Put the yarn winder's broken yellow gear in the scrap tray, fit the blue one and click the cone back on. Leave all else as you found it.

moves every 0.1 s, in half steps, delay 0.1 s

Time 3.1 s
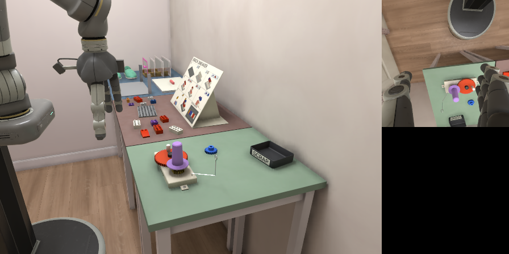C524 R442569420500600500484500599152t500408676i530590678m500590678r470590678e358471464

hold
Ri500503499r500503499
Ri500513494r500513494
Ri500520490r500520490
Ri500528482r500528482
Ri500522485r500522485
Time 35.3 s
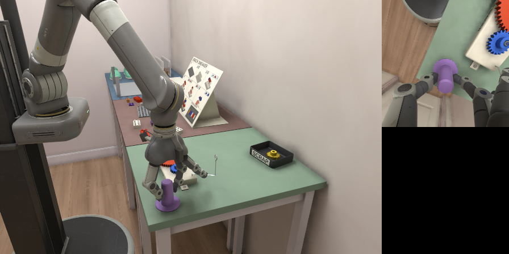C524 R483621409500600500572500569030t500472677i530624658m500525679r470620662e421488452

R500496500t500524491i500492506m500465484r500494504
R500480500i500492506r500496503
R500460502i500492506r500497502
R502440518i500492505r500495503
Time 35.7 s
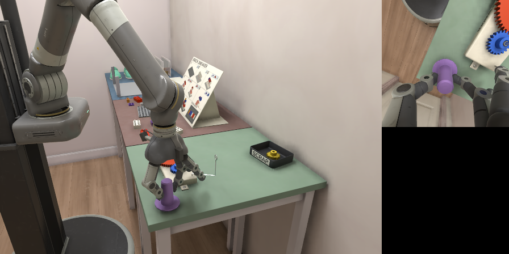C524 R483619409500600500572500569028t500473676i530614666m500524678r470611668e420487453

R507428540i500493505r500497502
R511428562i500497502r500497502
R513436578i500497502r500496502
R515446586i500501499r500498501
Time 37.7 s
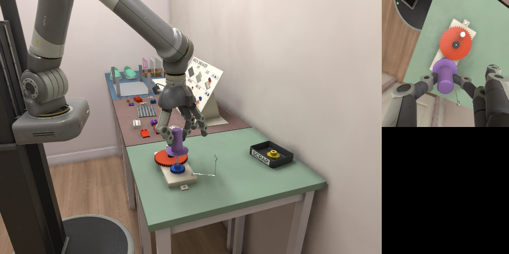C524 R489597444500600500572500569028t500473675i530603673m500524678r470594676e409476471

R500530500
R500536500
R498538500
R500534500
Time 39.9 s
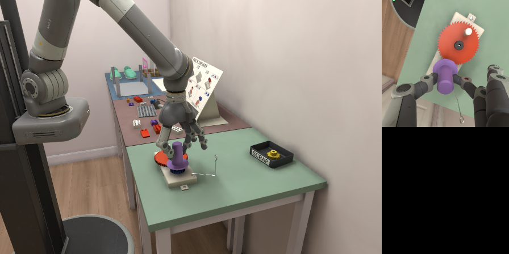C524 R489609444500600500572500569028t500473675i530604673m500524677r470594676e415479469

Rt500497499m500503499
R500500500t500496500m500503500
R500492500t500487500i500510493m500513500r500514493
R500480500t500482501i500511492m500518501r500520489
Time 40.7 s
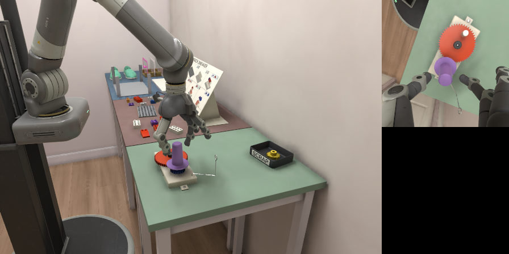C524 R489601444500600500572500569067t500454676i530619662m500545678r470614665e411477471

R500432500
R500440500r500503498
R500458500i500501499
R500476500r500501499
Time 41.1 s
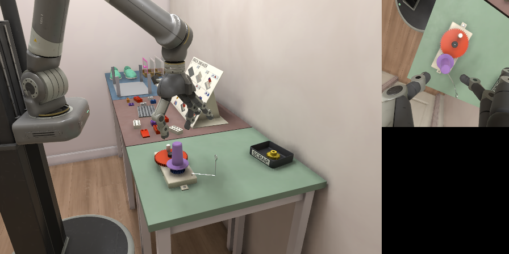C524 R489586444501600500572500569070t500452676i530624658m500545678r470623658e405474473

R502488500
hold
R500500500i500502498
hold
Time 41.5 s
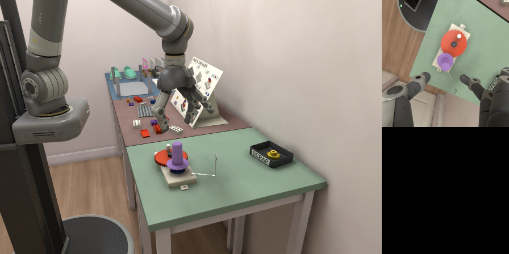C524 R489583444500600500572500569070t500452676i530623659m500545678r470624657e404473474

hold
hold
hold
hold
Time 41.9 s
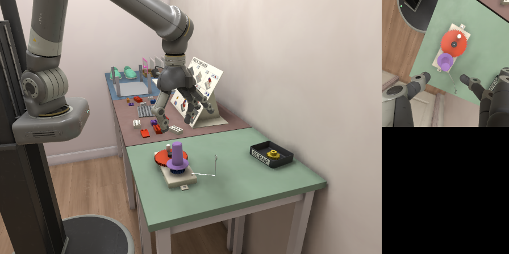C524 R489583444500600500572500569070t500452676i530623659m500545678r470624657e404473474

hold
hold
hold
hold
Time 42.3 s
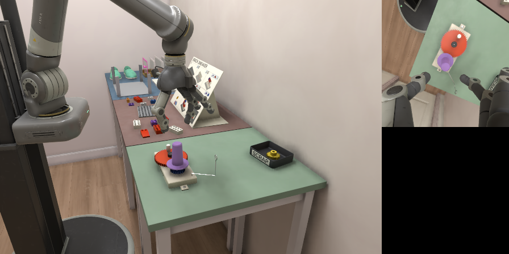C524 R489583444500600500572500569070t500452676i530623659m500545678r470624657e404473474

done
